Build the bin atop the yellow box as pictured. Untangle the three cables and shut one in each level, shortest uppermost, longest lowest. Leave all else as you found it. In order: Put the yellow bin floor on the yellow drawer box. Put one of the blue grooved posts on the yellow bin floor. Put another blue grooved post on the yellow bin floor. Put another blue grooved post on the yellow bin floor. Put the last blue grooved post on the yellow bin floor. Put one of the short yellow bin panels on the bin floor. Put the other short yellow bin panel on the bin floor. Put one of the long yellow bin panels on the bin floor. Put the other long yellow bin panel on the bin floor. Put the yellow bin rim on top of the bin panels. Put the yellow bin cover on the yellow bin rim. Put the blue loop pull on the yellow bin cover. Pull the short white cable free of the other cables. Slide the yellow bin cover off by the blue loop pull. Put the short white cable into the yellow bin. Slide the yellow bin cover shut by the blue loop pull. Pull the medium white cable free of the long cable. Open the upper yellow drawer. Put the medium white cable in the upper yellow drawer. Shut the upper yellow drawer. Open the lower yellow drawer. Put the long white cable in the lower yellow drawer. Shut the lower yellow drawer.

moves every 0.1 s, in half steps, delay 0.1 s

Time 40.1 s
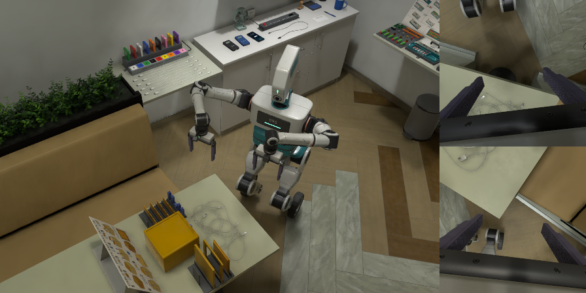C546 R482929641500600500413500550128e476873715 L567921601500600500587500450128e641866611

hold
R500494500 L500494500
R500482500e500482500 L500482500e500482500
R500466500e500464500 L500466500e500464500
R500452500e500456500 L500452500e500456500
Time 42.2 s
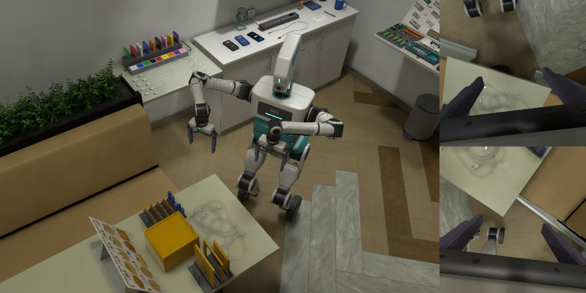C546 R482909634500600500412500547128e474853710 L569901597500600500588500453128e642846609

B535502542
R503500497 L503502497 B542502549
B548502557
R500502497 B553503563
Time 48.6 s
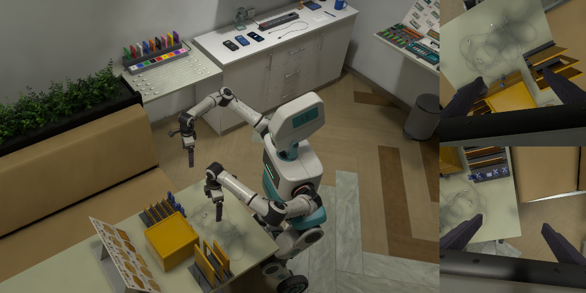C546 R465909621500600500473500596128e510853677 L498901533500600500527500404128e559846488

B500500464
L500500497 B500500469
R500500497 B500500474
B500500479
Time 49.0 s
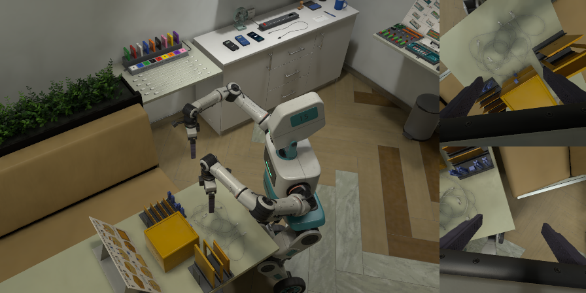C546 R468909635500600500483500599128e521853687 L493901544500600500517500401128e548846493

B500500485
L501500499 B500500491
hold
hold
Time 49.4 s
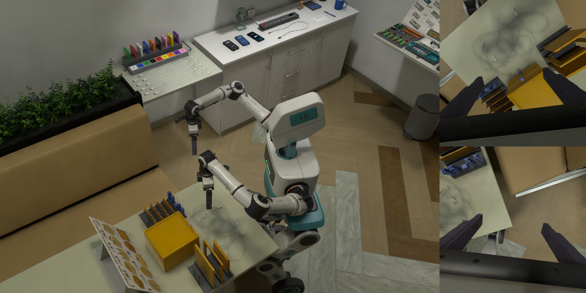C546 R470909640500600500487500599128e525853690 L491901548500600500513500401128e543847496

hold
hold
L504508479514480500460
L509514455528458500460
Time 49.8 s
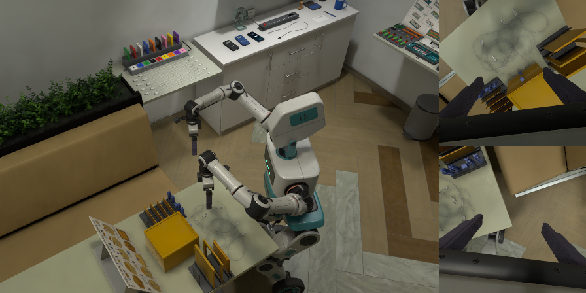C546 R470909640500600500487500599128e525853690 L491901548500600501515501401128e543846495

L514512435534450497460
L519506431534452494460
L523502424534454492460
L526498415535454490460e582546421
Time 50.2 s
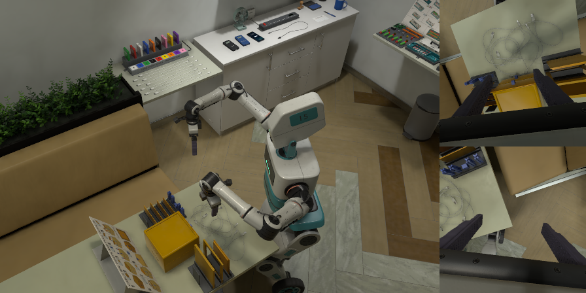C546 R470909640500600500487500599128e525853690 L494903534497597526549524416088e554854477

L527494405537456489460e589546431
L529494401538456487467
L530498397538458485500
L530500394538458485500
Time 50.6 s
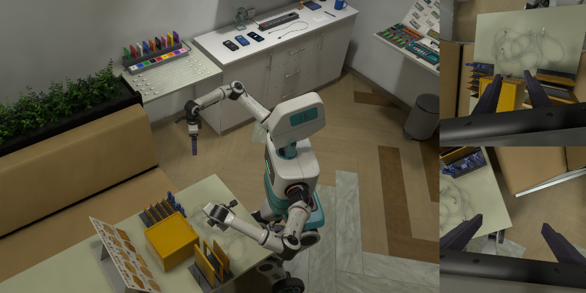C546 R470909640500600500487500599128e525853690 L500902513492586551576538447047e573865461

L529506395537458483500
L526514398535458482500
L520524404535458482500
L515536410535458482500
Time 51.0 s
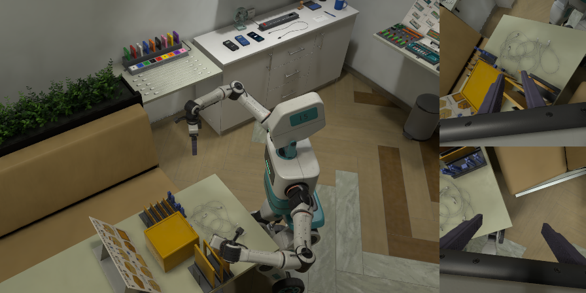C546 R470909640500600500487500599128e525853690 L506904491482570569591538485036e588877455

L510548414534456480500
L505558419531456480500
L499570428531456480500
L495580435533456482500
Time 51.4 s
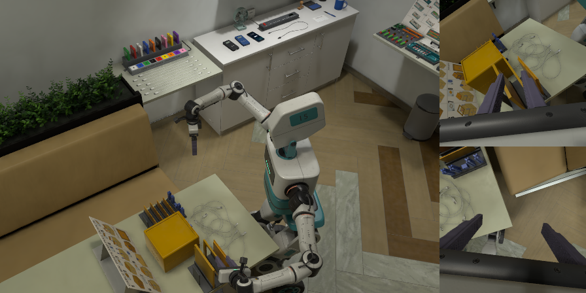C546 R470909640500600500487500599128e525853690 L508915472467554577594523524036e597885454

L490590439534456480500
L489590446531458483500
L492558466518474490500
hold
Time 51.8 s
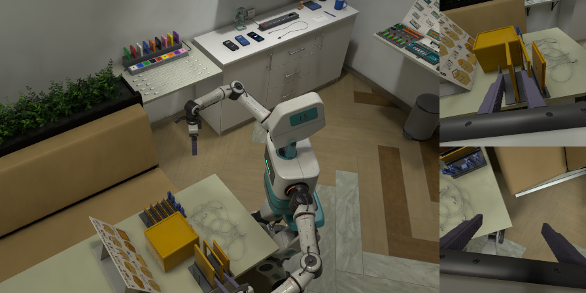C546 R470909640500600500487500599128e525853690 L507934460449541576583501555036e599888453

L499500501
hold
L499504501503500503500
L497526508517500511500
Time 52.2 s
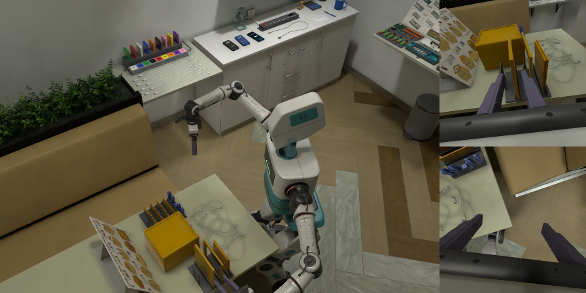C546 R470909640500600500487500599128e525853690 L506934460448540576583500556036e599889453

L493552516531500520500
L489562514538500524500
L489560514537500526500
L487546521528500520500
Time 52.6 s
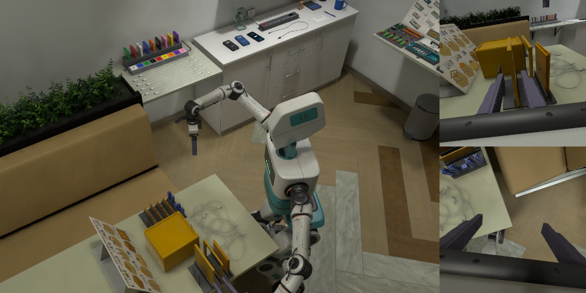C546 R470909640500600500487500599128e525853690 L505945462445515582583499556036e588894454

L483530528518498513500
L476512535510498507500
L473504538
L477498531
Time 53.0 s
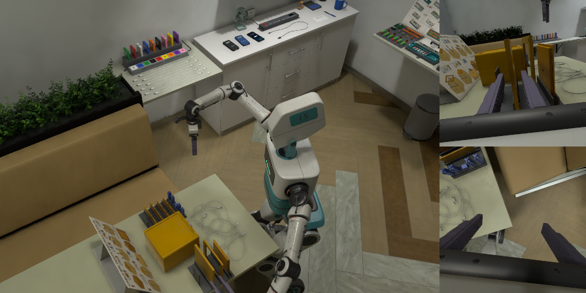C546 R470909640500600500487500599128e525853690 L500950470444499583583500556036e578905458

L484500521499500499464
L493500510
L497500503
hold
